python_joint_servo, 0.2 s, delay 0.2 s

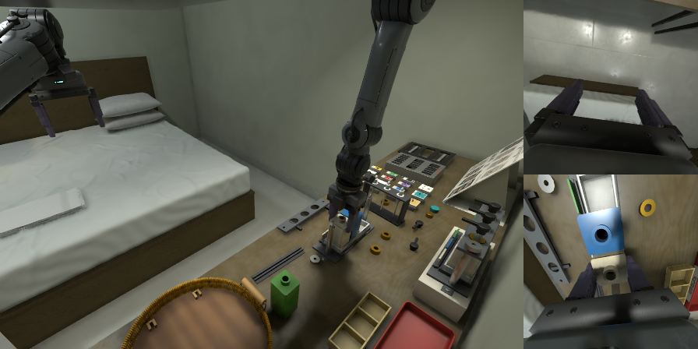R joints -7 74 -78 84 -4 -10 -4, 51 -533 906, 0 0 -100, -100 -3 0, 51. L joints 26 -10 -31 86 13 -114 20, 505 -1 1217, 0 0 -100, 0 100 0, 94. Torso joints 754. Base. Camera -247 21 1423, 67 -54 -51, -64 -77 -1
right.servo_j([-0.129, 1.295, -1.367, 1.472, -0.069, -0.177, -0.072])
right.gripper.move(0.051)
left.servo_j([0.455, -0.173, -0.533, 1.499, 0.225, -1.986, 0.345])
left.gripper.move(0.094)
torso.move(0.754)
base.move(0.000, 0.000, 0.000)

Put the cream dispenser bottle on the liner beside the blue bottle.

right.servo_j([-0.127, 1.285, -1.366, 1.460, -0.072, -0.175, -0.074])
right.gripper.move(0.066)
